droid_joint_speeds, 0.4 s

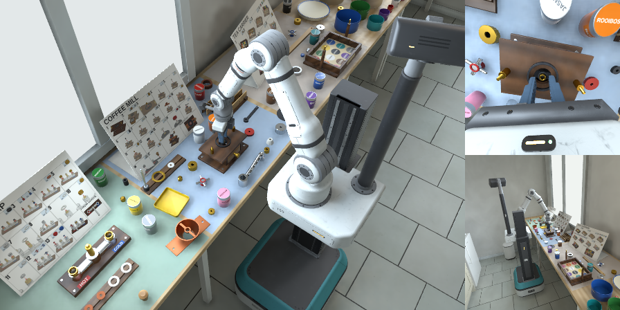R joints 96 30 124 1 26 -24, 18 -425 104, 1 0 -100, -96 -29 -1, 24. Torso joints 595. Base. Camera 895 287 1410, -50 -37 -78, -60 80 0

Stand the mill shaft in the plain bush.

[-0.12, -0.40, -0.16, -0.03, 0.57, 0.12, 0.73, 0.000, 0.000, 0.000, 0.000]
